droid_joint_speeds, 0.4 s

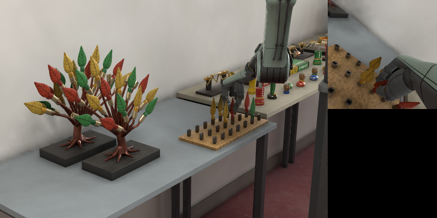R joints 69 18 72 33 -71 -63, 386 -478 85, 0 0 -100, 98 -20 0, 3, tips 19 45 149, 31 66 150, 8 66 150, -14 48 79. Torso joints 751. Camera -335 1429 780, 45 -83 -33, -88 -47 -1

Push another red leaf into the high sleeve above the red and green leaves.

[-0.01, -0.02, 0.24, -0.04, -0.18, 0.10, 1.00, 0.002, 0.013, -0.005, -0.001, -0.008, -0.003, -0.002, -0.007, -0.003, 0.000, 0.001, -0.012, 0.000]
